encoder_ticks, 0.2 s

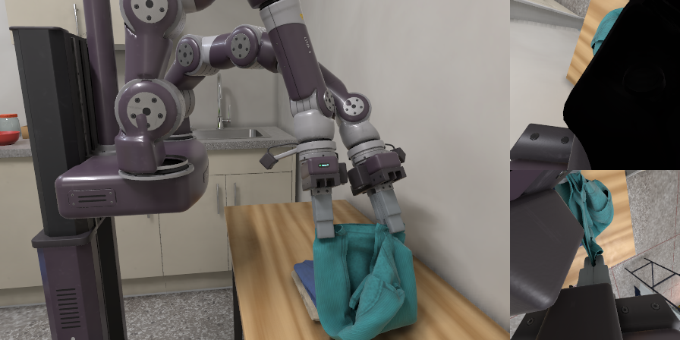R joints 2 6 40 114 -50 28 51, 345 -279 173, 1 -35 -94, -11 -93 35, 5. L joints -44 47 28 52 34 28 -147, 468 -283 174, 16 -51 -84, -23 81 -54, 5. Torso joints 738. Base. Camera 149 -835 421, 13 96 -23, 99 -14 -1
2071,2113,2507,3342,1479,2361,2623,5,1550,2580,2364,2645,2433,2368,376,5,738,0,0,2048

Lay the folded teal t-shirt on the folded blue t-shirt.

2028,2115,2538,3325,1463,2364,2683,0,1566,2554,2404,2660,2475,2352,318,0,738,0,0,2048
